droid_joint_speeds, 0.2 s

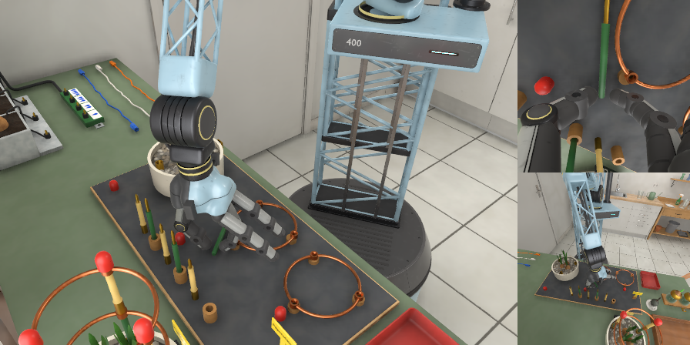R joints 40 54 25 101 -27 34 -97, 678 -222 43, -1 11 -99, -9 99 11, 16, tips 0 -21 176, 30 124 157, 0 18 178, -30 124 157. Torso joints 562. Camera 1207 55 684, -74 -26 -62, -32 95 -1

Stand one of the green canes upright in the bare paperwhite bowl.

[-0.01, 0.03, -0.02, 0.00, -0.02, -0.04, 0.01, 0.90, 0.000, 0.000, 0.000, 0.000, 0.000, 0.000, 0.000, 0.000, 0.000, 0.000, 0.000, 0.000, 0.000]
